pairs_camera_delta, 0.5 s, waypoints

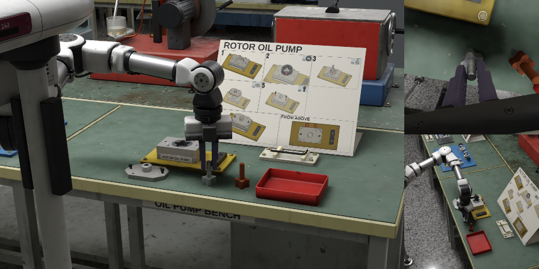R 16 74 1647, 2 94 35, 100 -4 5, 16. Base. Camera 1552, -2 -94 -35

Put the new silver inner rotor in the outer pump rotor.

position x=-1 y=-22 z=-8 rotation rx=+0.0 ry=+0.5 rz=+0.1 grip=-16 | base forward=+0 left=+0 turn_left=+0.0
